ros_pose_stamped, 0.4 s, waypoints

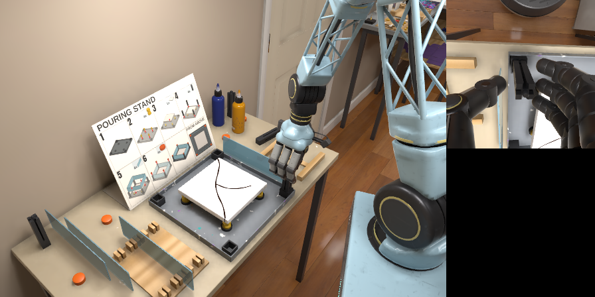R 364 -277 116, 4 9 -100, 32 94 10, 42, tips 0 -33 176, 30 30 178, 0 33 178, -30 30 178. Base. Camera 251 622 897, 27 -73 -62, -94 -35 0
pose: {position: {x: 0.3636, y: -0.2770, z: 0.1159}, orientation: {x: 0.163, y: 0.985, z: 0.048, w: 0.011}}
gripper: {position: 0.0423}
thumb: {thumb_x: 0.0000, thumb_y: -0.0329, thumb_z: 0.1760}
index: {index_x: 0.0303, index_y: 0.0295, index_z: 0.1781}
middle: {middle_x: 0.0000, middle_y: 0.0328, middle_z: 0.1785}
ring: {ring_x: -0.0303, ring_y: 0.0297, ring_z: 0.1779}
base: {forward: 0.0000, left: 0.0000, turn_left: 0.000}

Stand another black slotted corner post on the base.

pose: {position: {x: 0.3637, y: -0.2770, z: 0.1257}, orientation: {x: 0.163, y: 0.985, z: 0.048, w: 0.011}}
gripper: {position: 0.0408}
thumb: {thumb_x: 0.0000, thumb_y: -0.0332, thumb_z: 0.1760}
index: {index_x: 0.0303, index_y: 0.0296, index_z: 0.1780}
middle: {middle_x: 0.0000, middle_y: 0.0313, middle_z: 0.1782}
ring: {ring_x: -0.0303, ring_y: 0.0297, ring_z: 0.1780}
base: {forward: 0.0002, left: 0.0000, turn_left: 0.000}
